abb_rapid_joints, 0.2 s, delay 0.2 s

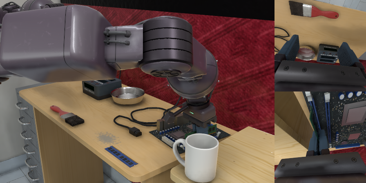R joints 114 79 -101 91 88 -53 47, 781 -367 41, 18 -2 -98, 11 99 0, 3. L joints 108 73 -59 133 -84 95 -94, 565 149 219, 0 0 -100, 0 100 0, 94. Torso joints 85. Camera 104 -913 488, 58 74 -34, 78 -62 -2
T_ROB_R: MoveAbsJ [114.2,78.8,-101.4,90.7,87.9,-53.2,46.7], vmax, fine, tool0;
T_ROB_R: g_MoveTo 2.7;
T_ROB_L: MoveAbsJ [108.3,72.7,-59.5,132.8,-84.2,94.6,-94.1], vmax, fine, tool0;
T_ROB_L: g_MoveTo 94.0;
Set_torso [84.6];

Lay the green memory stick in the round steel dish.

T_ROB_R: MoveAbsJ [119.7,80.4,-101.8,94.2,89.4,-57.7,48.3], vmax, fine, tool0;
T_ROB_R: g_MoveTo 0.0;
T_ROB_L: MoveAbsJ [108.2,72.6,-59.6,132.6,-84.3,94.6,-94.3], vmax, fine, tool0;
